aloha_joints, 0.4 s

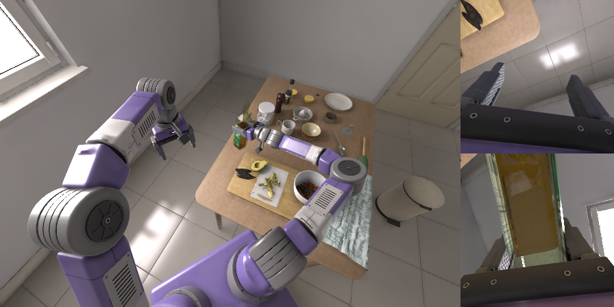R joints 83 63 70 100 56 -2 -136, 584 -405 213, 91 22 -35, -20 98 9, 66. L joints -37 40 -1 68 -16 84 40, 453 -70 393, 0 0 -100, 0 100 0, 94. Torso joints 217. Camera 34 -36 906, 50 -28 -82, -49 -87 0
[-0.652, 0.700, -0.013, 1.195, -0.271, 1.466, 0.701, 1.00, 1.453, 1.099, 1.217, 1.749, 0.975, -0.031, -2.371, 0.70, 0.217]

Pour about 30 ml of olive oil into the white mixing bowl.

[-0.652, 0.695, -0.013, 1.202, -0.271, 1.462, 0.702, 1.00, 1.786, 1.049, 1.350, 2.057, 1.038, 0.025, -2.216, 0.60, 0.217]
